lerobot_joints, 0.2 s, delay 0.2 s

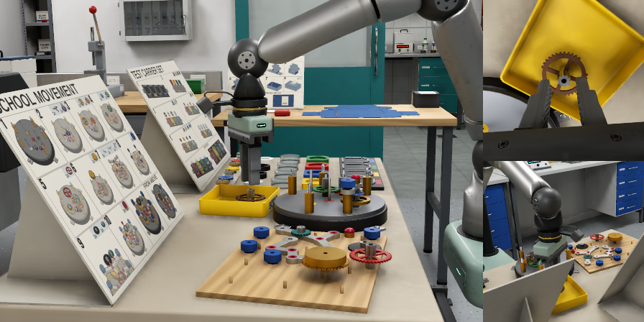R joints -45 27 -39 93 18 66 -27, 543 145 63, 0 0 -100, 48 -88 0, 26. Torso joints 384. Base. Camera 410 1383 337, 12 -97 -19, -99 -12 -2
{"j1.pos": -44.9, "j2.pos": 27.4, "j3.pos": -39.1, "j4.pos": 93.0, "j5.pos": 18.5, "j6.pos": 66.2, "j7.pos": -27.4, "grip.pos": 24, "t1.pos": 383.7, "forward.pos": 0.0, "left.pos": 0.0, "turn_left.pos": 0.0}

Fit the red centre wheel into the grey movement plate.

{"j1.pos": -51.0, "j2.pos": 24.1, "j3.pos": -38.7, "j4.pos": 92.6, "j5.pos": 15.8, "j6.pos": 68.9, "j7.pos": -19.8, "grip.pos": 24, "t1.pos": 383.7, "forward.pos": 0.0, "left.pos": 0.0, "turn_left.pos": 0.0}
